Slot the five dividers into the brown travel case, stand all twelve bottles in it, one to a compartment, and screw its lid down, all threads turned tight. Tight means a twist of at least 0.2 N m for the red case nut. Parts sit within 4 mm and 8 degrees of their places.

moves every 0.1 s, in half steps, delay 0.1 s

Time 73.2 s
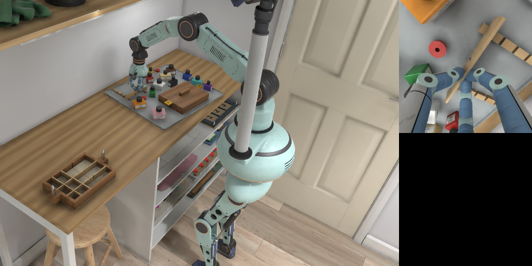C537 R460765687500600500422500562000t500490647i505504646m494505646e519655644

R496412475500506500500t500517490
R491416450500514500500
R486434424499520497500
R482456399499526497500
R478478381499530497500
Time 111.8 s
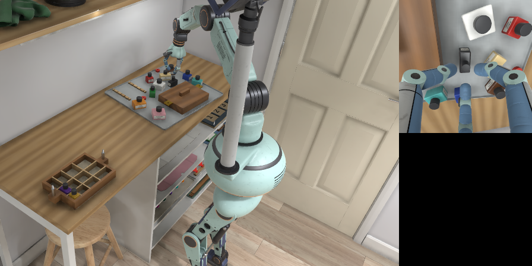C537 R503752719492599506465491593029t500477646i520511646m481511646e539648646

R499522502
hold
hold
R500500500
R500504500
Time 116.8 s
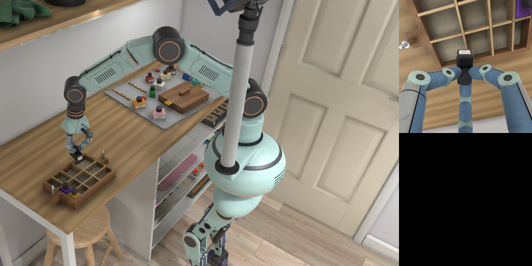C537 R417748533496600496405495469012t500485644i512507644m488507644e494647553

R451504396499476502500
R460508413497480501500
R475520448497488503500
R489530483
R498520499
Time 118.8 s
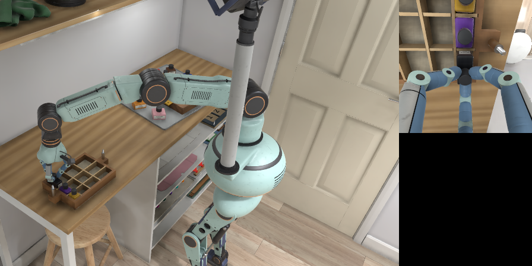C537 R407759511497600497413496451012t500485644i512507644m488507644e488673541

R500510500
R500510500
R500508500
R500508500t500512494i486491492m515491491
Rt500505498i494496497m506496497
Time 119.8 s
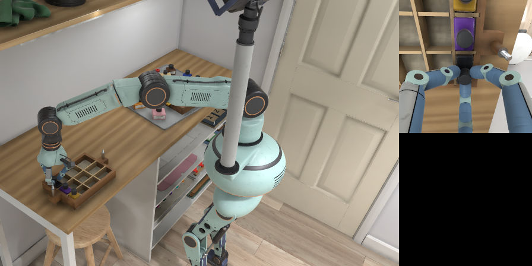C537 R407762511497600497413496451017t500482645i514508644m486508645e487675541

R500478500
R502458507500502500500t500497500i503501500m498501500
R512458541500510500500m497501500
R526474580500518500500t500496501i504502501m495503501
R534484609502524501500t500497501i504503501m495503501
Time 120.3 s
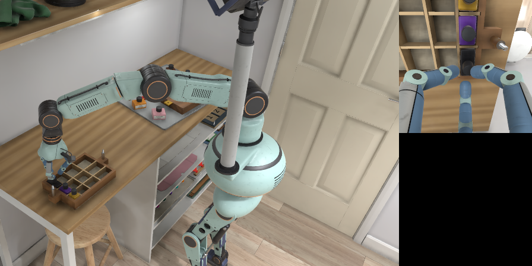C537 R409755517496600497411495456021t500480645i516509644m485509645e489661546

R539494624502530501500t500497501i504503501m495503501
R540500628502532501500t500497501i503502501m497502501
R541500631502530501500i502501501m498501501
R541500631501530503500i502501501m499501501
R542500629499532502500
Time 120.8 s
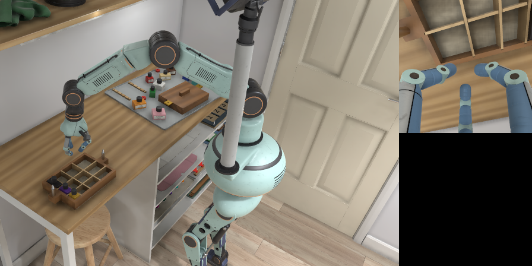C537 R419753551494600499402494482031t500476646i520512646m479512646e495641565

R542500629500532500500
R541500631502530501500
R539500630501530503500
R539500630501532503500
R541498631501532503500
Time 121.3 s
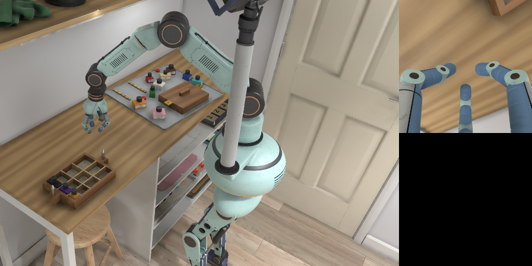C537 R430753587491600500401491512033t500476646i521513646m479512646e502633583

R541500631499530502500
R540500628499530502500
R542500629501530503500
R543500631501532503500
R541500631499532502500
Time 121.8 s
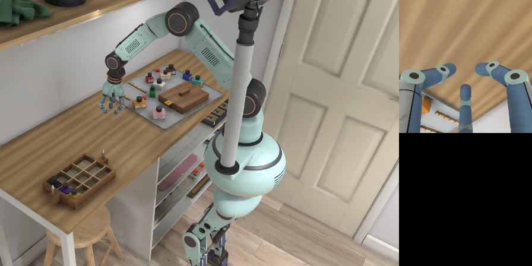C537 R441753623489599502409489540033t500476646i521513646m479512647e508632600

R539500630499530502500
R542500629500530504500
R542498629500530504500
R540498628499532504500
R540500628499532504500
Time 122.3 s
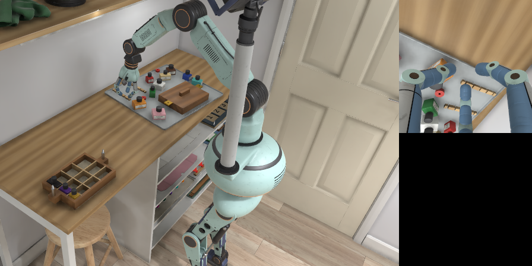C537 R452753659487599504425487565033t500476646i521513646m479512647e515636618

R542500629500530504500
R543500631500530504500
R542500629499530504500
R541500631499532504500
R540500628499530504500
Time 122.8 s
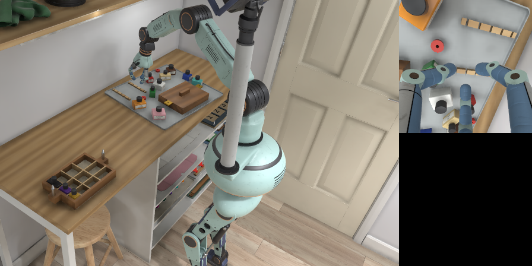C537 R463753695485599506448487584033t500476646i521513646m479512647e522649635

R538500617500528504500
R533502600500524504500
R522510568500516504500
R511518538501510503500
R503512516
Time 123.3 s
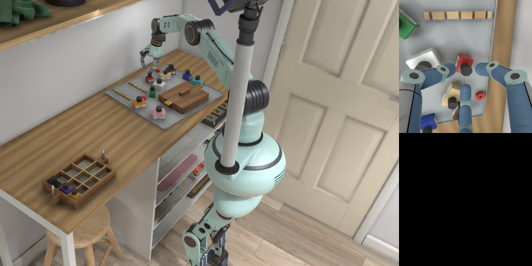C537 R472755721483598508468487594033t500476646i521513646m479512647e527666646

R500504504
hold
hold
R497518503
R496536505t500505500i495497500m505497500
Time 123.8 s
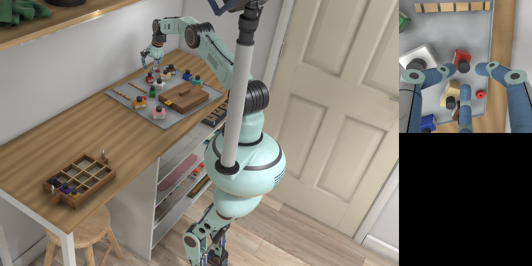C537 R472756722483598509469486594033t500476646i521513646m479512647e526668647

R497542503t500503500i498499500m502499500
R497534501t500508497i490494496m510494496
R500520500t500505500i496497500m504497500
Rt500503501i497498501
Rt500500501i499499500m501499500
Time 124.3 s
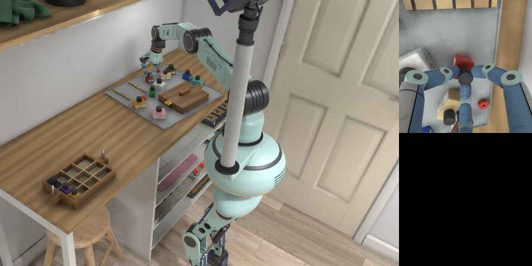C537 R471764723483598509469486594020t500482646i516509646m485509646e526674648

R500502500t500507495i489494493m511493493
Rt500514491i480489486m520489486
Rt500516490i480489486m521489486
R500496500t500515492i481490488m520490488
R500478500i482490489m519490488
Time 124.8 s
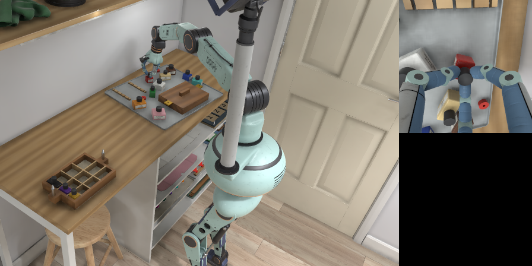C537 R471764723483598509469486594016t500483645i513508644m486507644e526673648

R498456499
R498430493
R498414482
R493412461500498500500
R488426436498496499500
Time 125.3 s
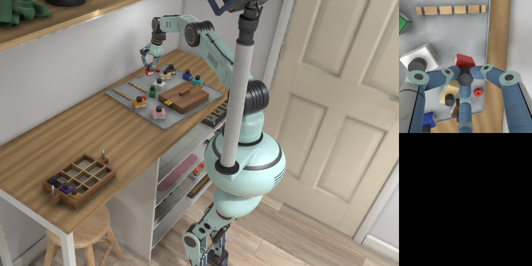C537 R471748720483598509469486594016t500483645i513508644m486507645e527658643

R483446413498494499500
R481466397499492497500
R478484383499492497500
R477494374498492499500
R475500371498492499500
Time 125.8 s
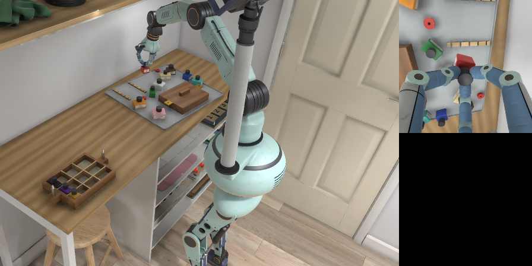C537 R466737693483598508463486592016t500483645i513508644m486507645e526634626

R475500371498492499500
R475500371498492499500
R477500374498492499500
R477500374498492499500
R477500374498492499500
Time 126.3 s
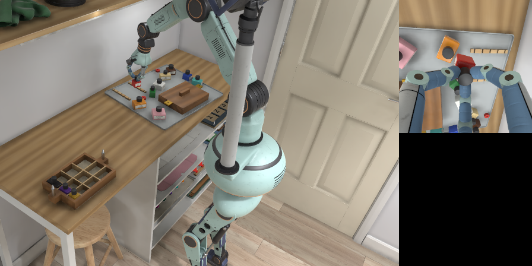C537 R460737657482598507456486589016t500483645i513508644m486507645e524621608

R475500371498492499500
R475500371498492499500
R477500372498492499500
R477500372498492499500
R475500371498492499500
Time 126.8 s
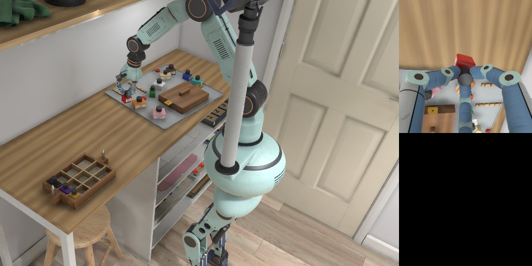C537 R453737622483598505449486585016t500483645i513508644m486507645e523616592

R475500371498492499500
R477500374498492499500
R475500371498492499500
R475500371497492501500
R475500371497492501500
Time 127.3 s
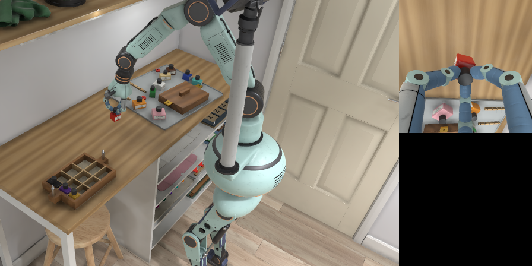C537 R447737586483598504443487581016t500483645i513508644m486507645e520615577

R477500372498492499500
R477500372498492499500
R475500371497492501500
R477500372497492501500i483489489
R477500372498492499500
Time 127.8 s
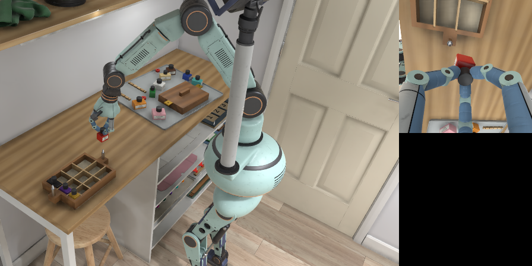C537 R441737551483598502437488577016t500483645i513508644m486507644e515618562

R477502374498492499500
R478504381499492502500
R480508392499494502500
R484516411497494501500
R487526427497494501500
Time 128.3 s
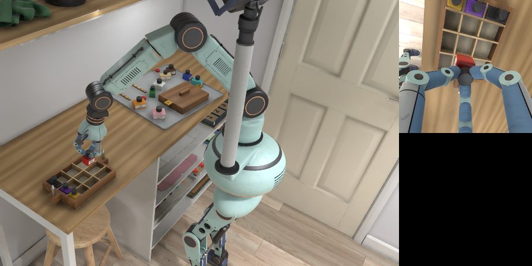C537 R435739519483598501432487572016t500483645i514508644m486507644e510627546

R488540440
R490552453500498500500
R493552472500498500500
R498540489497498501500
R501522498
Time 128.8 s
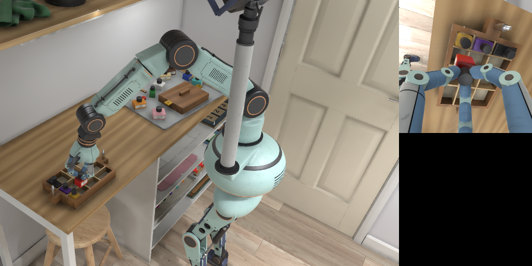C537 R433751506483598500430488571016t500483645i514508644m486507644e504637539

hold
hold
hold
R500502500501498498500
R499506502502496494500
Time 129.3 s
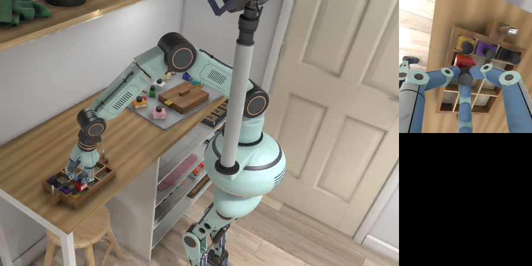C537 R433753506483599499430488570016t500483645i514508644m486507644e504637539

R499510502502496490500
R499510502
R500508500
R500510500
R500512500
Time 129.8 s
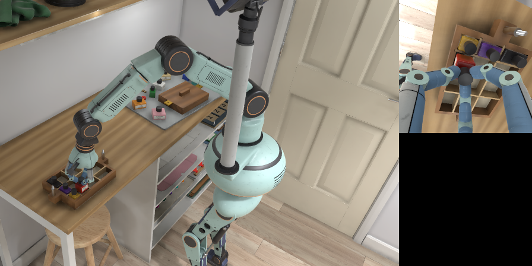C537 R433756506487599500428491569016t500483645i514508644m486507644e502640539

R500510500
R500510500
R500510500
R500512500
R500512500
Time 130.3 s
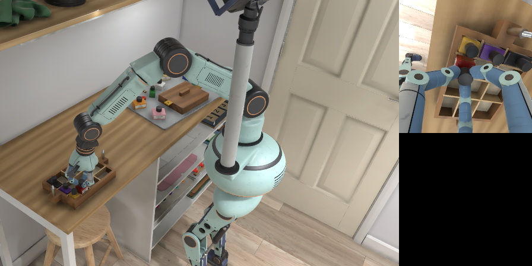C537 R433758506487599500428491569016t500483645i514508644m486507644e501642538

R500510500
R500510500
R500510500
R500508500
R500508500t500512494i487492492m515492491
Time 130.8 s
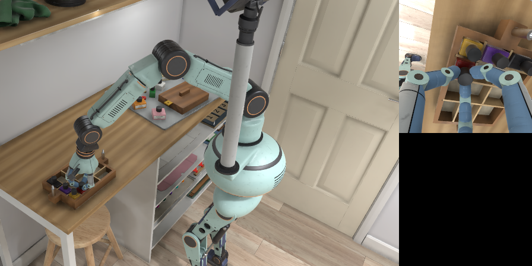C537 R433761506487599500428491569016t500483645i514508644m486507644e500644538

R500504500t500504498i495497498m505497497
Rt500499500i501500500m499500500
R500502500t500498500i501501500m498501500
hold
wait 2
R500480504
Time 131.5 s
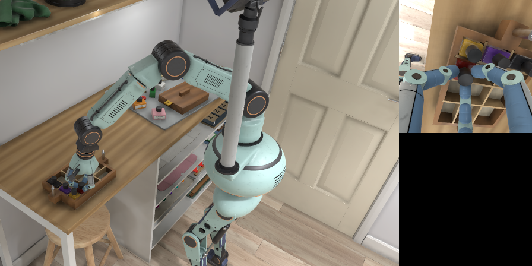C537 R433762506487599500428491569021t500481645i516509645m484509645e500644538

R504458512500502500500t500496500i503501500m498501500
R516446538500508500500t500497500
R527448566498514499500t500497501i504502501m496503501
R535462590498518499500t500497501i504503501m495503501
R539478606499520497500t500497501i504503501m496503501
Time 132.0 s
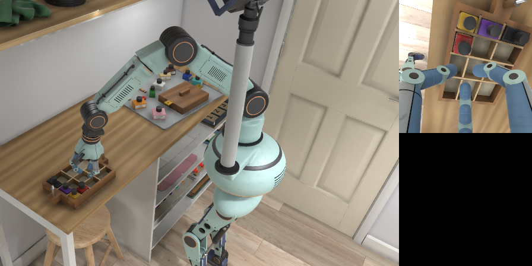C537 R438750520487599500435491575029t500477645i519511645m481511645e506630547

R544490617499522497500t500497501i503502501m497502501
R546498622498524499500m498501501
R547500624498524499500i501501501
R547500624499524497500
R547500624501524498500
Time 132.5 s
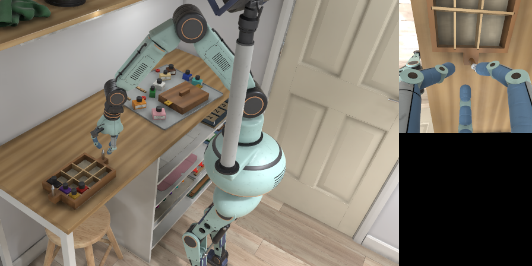C537 R450748553488599500453494588035t500474646i522513646m478513646e513620564

R549500625501524498500
R549500625499524497500
R547500626498524499500m499501500
R546500624500524500500
R547500624501524498500
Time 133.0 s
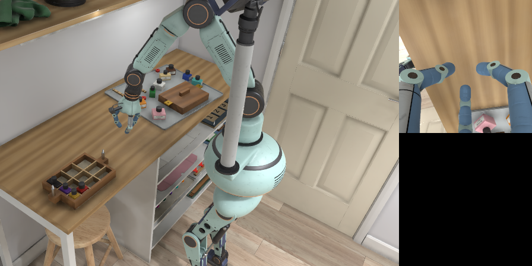C537 R464748587488599501474496597036t500474646i522513646m477513646e521614581

R547500624501524498500
R547500624500526500500
R547500624500524500500
R547500626499524497500
R547500624499524497500
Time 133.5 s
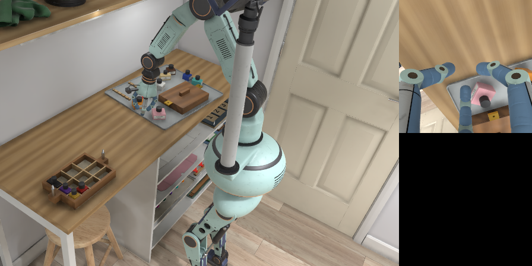C537 R477748622489599502497498600036t500474646i522513646m477513646e527614597

R549500627500524500500
R547500626500524500500
R547500624500524500500
R549500627501524498500
R547500624501524498500
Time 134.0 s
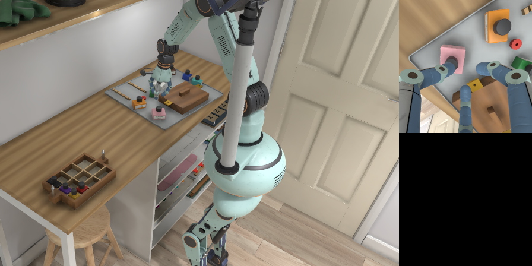C537 R490748656489599502520500598036t500474646i522513646m477513646e534618614

R546500624500526500500
R547500624500526500500
R547500624500524500500
R547500624500524500500
R549500625500524500500
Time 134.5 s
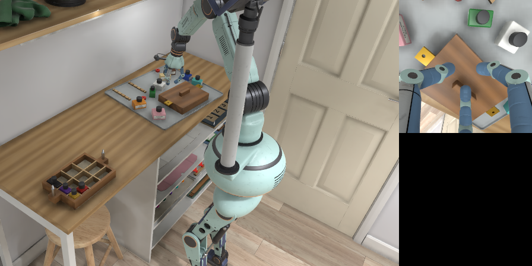C537 R503748690490599503543502590036t500474646i522513646m477513646e540628631

R547500624500524500500
R546500622500524500500
R548500623503524499500
R548500623502524501500
R545502615500522500500
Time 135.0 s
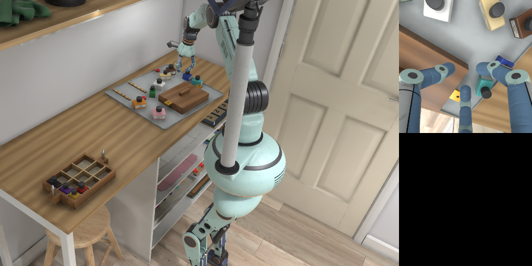C537 R516748725490599504562503578036t500474646i522513646m477513646e547647648

R537512595500518500500
R528522574502514501500
R514532544502508501500
R504536517502504501500
R499524504
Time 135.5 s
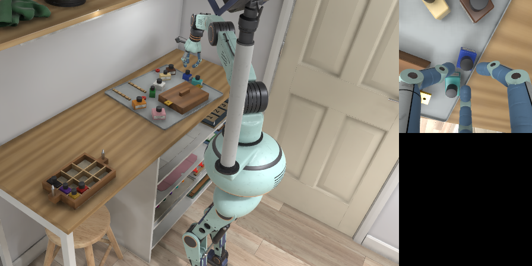C537 R522755741491599505571503571036t500474646i522513646m477513646e550669658

hold
hold
hold
R499512502
R499524502
